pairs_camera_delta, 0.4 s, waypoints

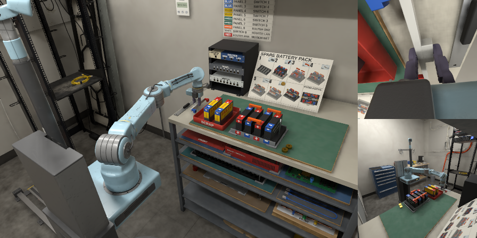R 123 -96 1599, 9 84 53, -81 -25 53, 24. Base. Camera 836, -9 -84 -54

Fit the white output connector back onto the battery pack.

position x=+41 y=-53 z=-127 rotation rx=-1.8 ry=-15.9 rz=-10.1 grip=-24 | base forward=+0 left=+0 turn_left=+0.0
